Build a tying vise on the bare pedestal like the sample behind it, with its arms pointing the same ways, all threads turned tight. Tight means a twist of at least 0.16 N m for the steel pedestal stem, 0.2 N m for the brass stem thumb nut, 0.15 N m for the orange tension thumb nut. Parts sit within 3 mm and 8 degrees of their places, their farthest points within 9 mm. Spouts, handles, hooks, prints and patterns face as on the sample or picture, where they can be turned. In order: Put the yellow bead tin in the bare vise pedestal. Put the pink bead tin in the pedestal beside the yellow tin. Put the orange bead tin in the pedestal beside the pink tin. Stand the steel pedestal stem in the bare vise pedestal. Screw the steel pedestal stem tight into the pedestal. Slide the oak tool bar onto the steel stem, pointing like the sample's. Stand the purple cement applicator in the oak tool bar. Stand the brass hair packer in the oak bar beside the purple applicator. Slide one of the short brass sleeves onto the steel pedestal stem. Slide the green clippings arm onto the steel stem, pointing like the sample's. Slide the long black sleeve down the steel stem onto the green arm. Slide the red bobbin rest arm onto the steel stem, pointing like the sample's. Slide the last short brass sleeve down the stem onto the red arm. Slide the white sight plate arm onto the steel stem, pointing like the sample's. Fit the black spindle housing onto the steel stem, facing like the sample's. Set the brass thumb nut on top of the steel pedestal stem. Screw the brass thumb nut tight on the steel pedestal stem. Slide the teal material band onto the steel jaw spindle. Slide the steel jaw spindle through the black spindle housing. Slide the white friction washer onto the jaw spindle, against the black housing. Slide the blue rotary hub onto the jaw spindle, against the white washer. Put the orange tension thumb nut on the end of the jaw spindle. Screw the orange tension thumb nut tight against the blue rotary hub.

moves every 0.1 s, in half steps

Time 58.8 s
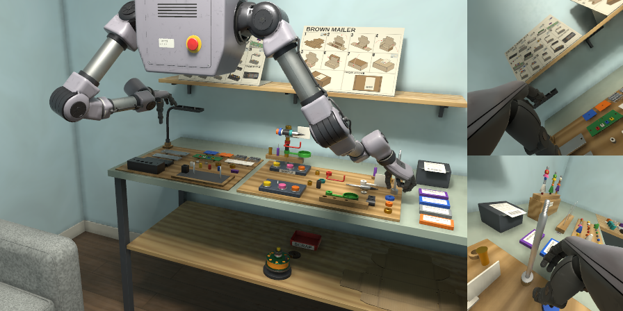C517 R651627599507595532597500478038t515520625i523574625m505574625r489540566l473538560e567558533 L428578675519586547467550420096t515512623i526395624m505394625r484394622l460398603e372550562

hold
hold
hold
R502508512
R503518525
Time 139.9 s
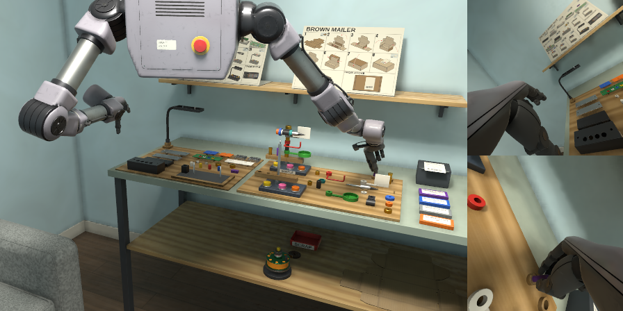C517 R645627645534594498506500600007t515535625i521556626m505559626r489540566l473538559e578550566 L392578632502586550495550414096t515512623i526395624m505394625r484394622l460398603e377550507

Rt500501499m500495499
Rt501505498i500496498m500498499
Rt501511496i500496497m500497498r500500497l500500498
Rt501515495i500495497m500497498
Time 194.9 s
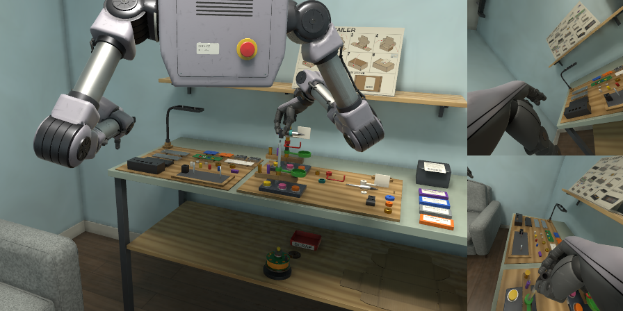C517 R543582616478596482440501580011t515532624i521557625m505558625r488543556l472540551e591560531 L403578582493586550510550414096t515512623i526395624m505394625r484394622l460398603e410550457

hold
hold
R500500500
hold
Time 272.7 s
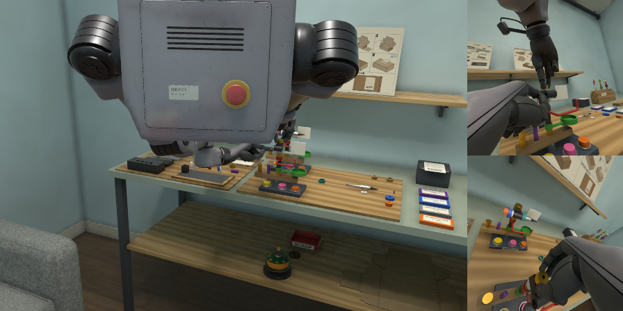C517 R543589616500600499588500547018t513529624i522563625m505561625r488542556l472539552e524545523 L526608602581558508460564435000t532422595i526394624m505460564r489463559l473464554e456562514

hold
hold
hold
Rt503506499i500498499m500497499
R495498503500496500500t500501500i500499500m500499500
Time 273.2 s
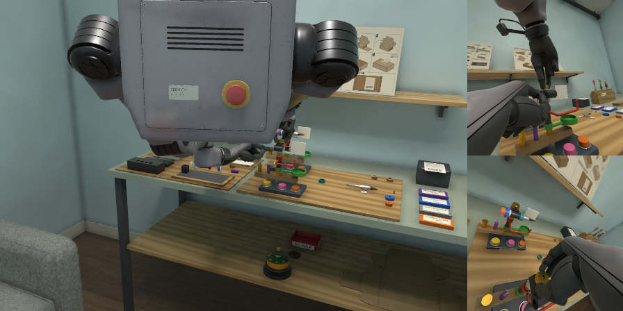C517 R543589616501600499589500546018t514529624i522563625m505561625r488543555l472540551e523544524 L526608602581558508460564435000t532422595i526394624m505460564r489463559l473464554e456562514

R495498503500474502500t500499500i500501500m500501500
R495500503500446502500
R498500500500420502500t500499500i500501500m500500499
R498500498500406502500i500502500m500500499
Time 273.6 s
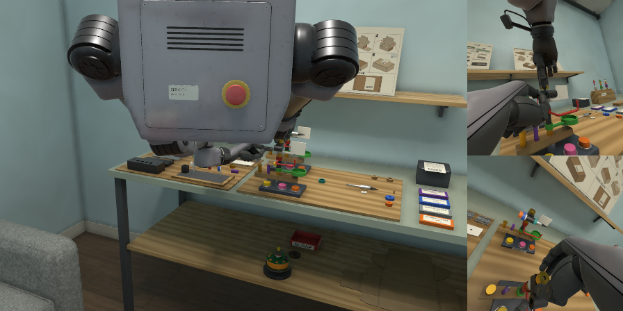C517 R542589616500600498569501573021t514527624i522564625m505564626r488543555l472540551e524552518 L526608602581558508460564435000t532422595i526394624m505460564r489463559l473464554e456562514

R500500498502400500500t500496500i500504500m500503499
R500500500502400500500t500497500
R500500500500398500500t500499500
R502498500500398502500t501500500i500501500m500503500r500498505l500498504
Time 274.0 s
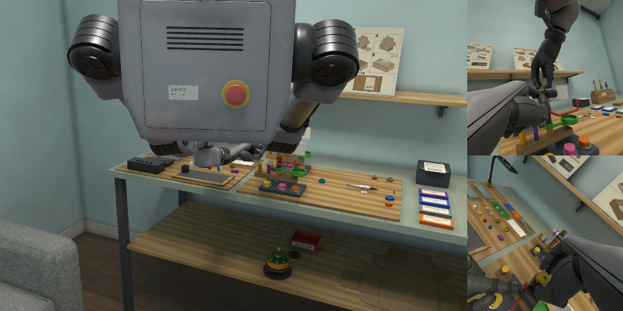C517 R542589616501600499503501600028t513524624i522568625m505567625r488543555l472540551e532559515 L526608602581558508460564435000t532422595i526394624m505460564r489463559l473464554e456562514

R504498499500398502500i500501500r500499505l500499504
R504500499500396502500i500501500r500499505l500499505
R502500500498398502500r500499506l500499505
R502498500498402502500
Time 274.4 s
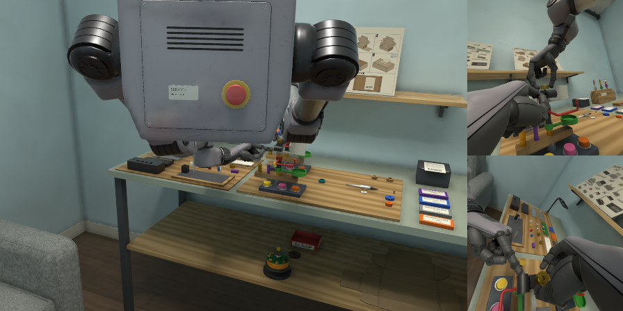C517 R542589616501600500435501576029t514525624i522569625m505569625r489541562l473538557e545551522 L526608602581558508460564435000t532422595i526394624m505460564r489463559l473464554e456562514

R502498498498420502500r500499504
R502498498500440502500l500500501
R502498498500466502500
R502498498
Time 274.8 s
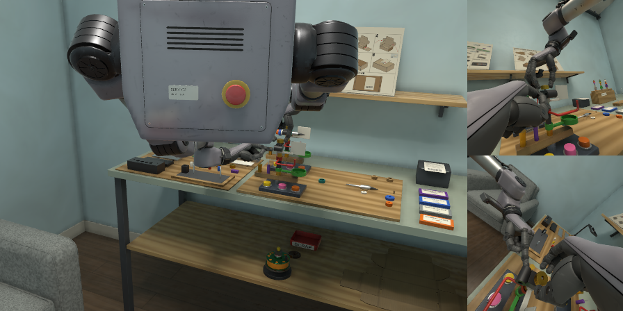C517 R543588616500600500408500540029t514525624i522569625m505569625r489540566l473538559e550532532 L526608602581558508460564435000t532422595i526394624m505460564r489463559l473464554e456562514

R500502498498498500500
hold
hold
R502500500
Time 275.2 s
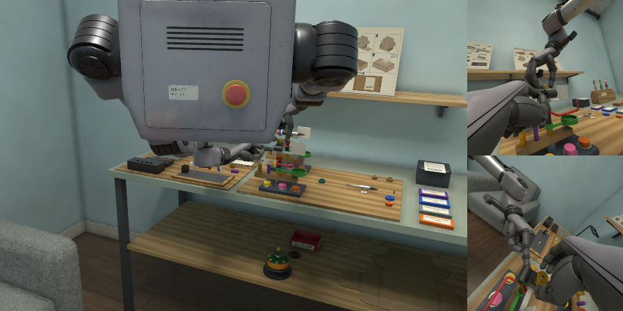C517 R543589616500600499408501539029t514525624i522569625m505569625r489540566l473538559e550531532 L526608602581558508460564435000t532422595i526394624m505460564r489463559l473464554e456562514

R502500500t501504500i500496500m500496500
hold
Rt500504500i500496500
Rt500503500i500496500m500496500
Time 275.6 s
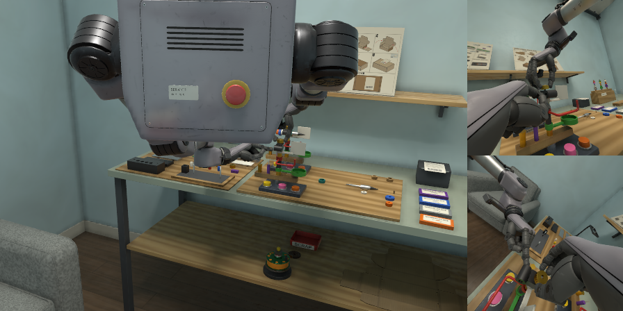C517 R543589616500600499408501539022t515528624i522565625m505565625r489540566l473538559e550530532 L526608602581558508460564435000t532422595i526394624m505460564r489463559l473464554e456562514

Rt500498500i500496500
Rt500498500i500501500m500496501
R500500500500504500500m500496501
R502502500500520500500m500496500
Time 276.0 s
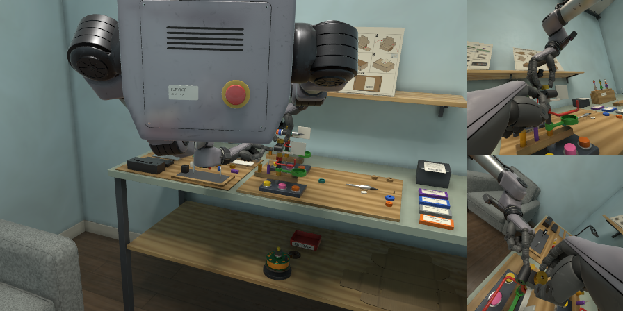C517 R543589616500600499408501540022t515526624i522565625m505562626r489540566l473538559e550531532 L526608602581558508460564435000t532422595i526394624m505460564r489463559l473464554e456562514

R500502500500538500500t500502500i500499500m500499499
R498502498500554500500t501506499i500496499m500498498r500500499l500500499
R498502498500576498500t501510498i500494499m500496498r500500497l500500497
R498502500500592498500t501511498i500494499m500494498
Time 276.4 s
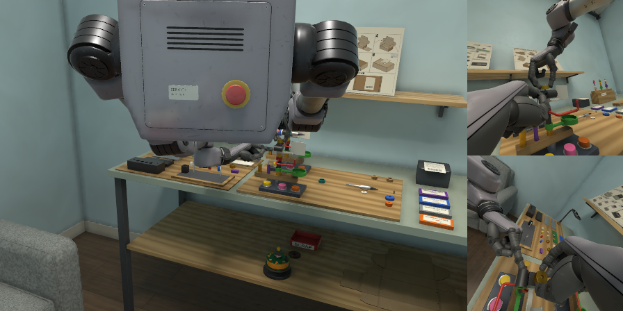C517 R543589616501600499430501572019t515528624i522564625m505561625r489540565l473538558e546549523 L526608602581558508460564435000t532422595i526394624m505460564r489463559l473464554e456562514

R496502499502600500500r500500497l500500498
R498502500502602500500t502510497i500494498m500494498r500500497l500500498
R498502500500604498500t502511497l500500498
R496502501500600498500r500500497l500500498
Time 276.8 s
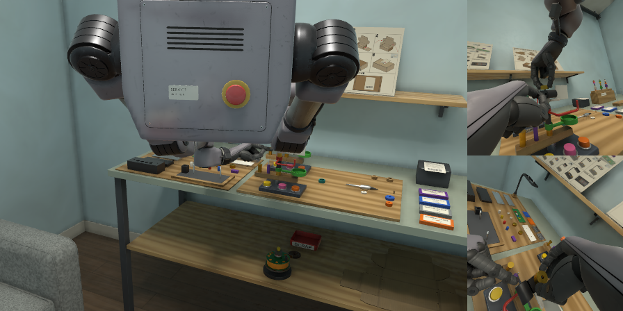C517 R543589616500600499496501600017t514529624i522563625m505560625r489540561l473538555e534559515 L526608602581558508460564435000t532422595i526394624m505460564r489463559l473464554e456562514

R495502503500602498500
R495502503500602498500i500495499m500495498r500501497l500501498
R495500503500600498500
R495500503500594498500
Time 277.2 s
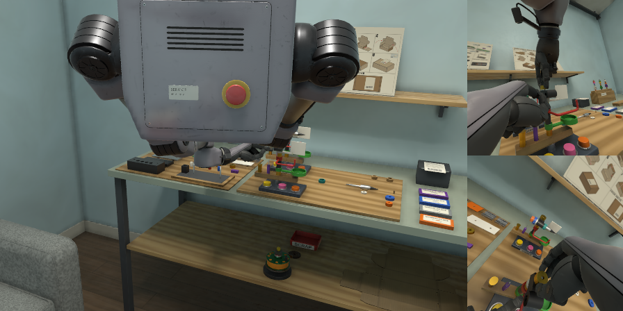C517 R543589616500600500564500577017t513528624i522562625m505560625r488541558l473539553e525554517 L526608602581558508460564435000t532422595i526394624m505460564r489463559l473464554e456562514

R495500503500576498500t504511497r500501499l500501498
R495500505498552498500
R495500505498526500500
Rt505512497i500496499r500501499
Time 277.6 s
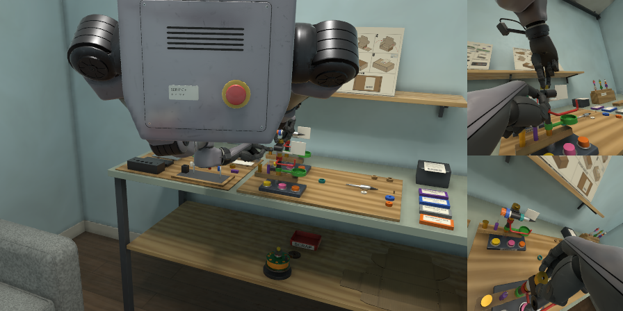C517 R543589616501600499589500545018t513528624i522562625m505560625r488542557l472540551e523544523 L526608602581558508460564435000t532422595i526394624m505460564r489463559l473464554e456562514

R495500503
hold
hold
Rt503507499i500498499m500497499
R495498505500494500500t500501500i500499500m500499500
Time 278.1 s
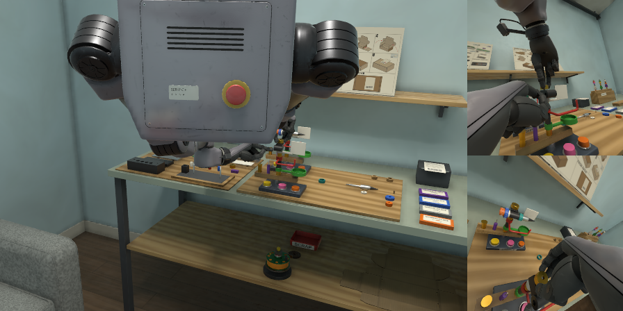C517 R543589616501600499589500545018t513528624i522562625m505560625r488542556l472540551e523544524 L526608602581558508460564435000t532422595i526394624m505460564r489463559l473464554e456562514

R495498503500472500500t500499500i500501500m500501500
R495498503500446502500
R496500501500420502500t501499500i500501500m500501500
R498500500500404500500i500502500m500500499
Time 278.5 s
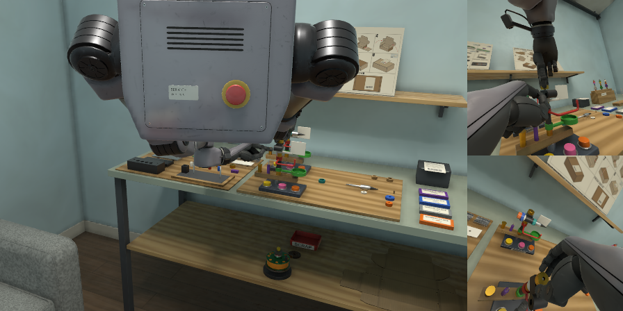C517 R543588617500600499569501572022t513526624i522563625m505563626r488542556l472540551e524553518 L526608602581558508460564435000t532422595i526394624m505460564r489463559l473464554e456562514

R500500498500398500500t500496500i500504500m500503499
R500498500500400500500i500504500m500503499
R500498500500396500500t500498500m500503500
R502500498500398502500t501501500i500502500m500504500r500499503l500499503
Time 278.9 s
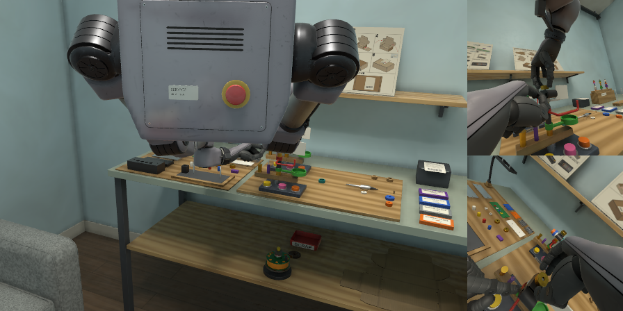C517 R542589616501600499503500600028t513523624i522567625m505566625r488542556l472540551e532559515 L526608602581558508460564435000t532422595i526394624m505460564r489463559l473464554e456562514

R502500498498398502500r500499505l500498505
R502498500498398502500t501501500i500501500r500499505l500498506
R502498500500396502500i500501500r500499506l500499505
R504500501500400502500r500499505
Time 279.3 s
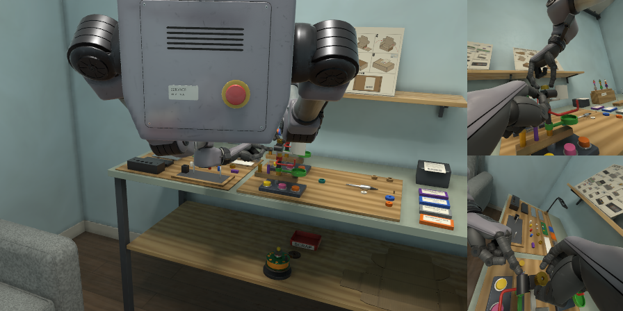C517 R543589616501600500435501576029t514524624i522569625m505569625r489541562l473537557e545552522 L526608602581558508460564435000t532422595i526394624m505460564r489463559l473464554e456562514

R504500499498418502500l500500502
R502496498498440502500
R500498498500466502500r500500501
hold
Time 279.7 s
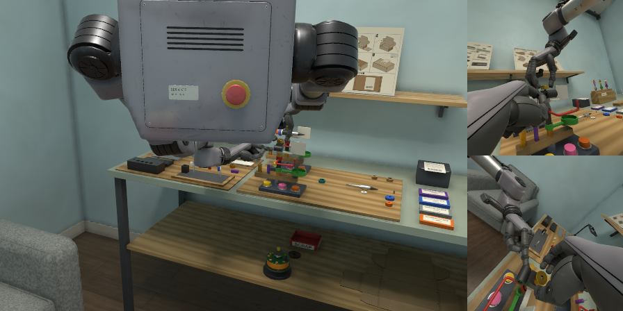C517 R543588616500600500408500540030t514524624i522569625m505569625r489540565l473537559e550532532 L526608602581558508460564435000t532422595i526394624m505460564r489463559l473464554e456562514

hold
hold
Rt501501500i500499500m500499500
R500502500t501504500i500496500m500496500
R500504498498500500500t500504500
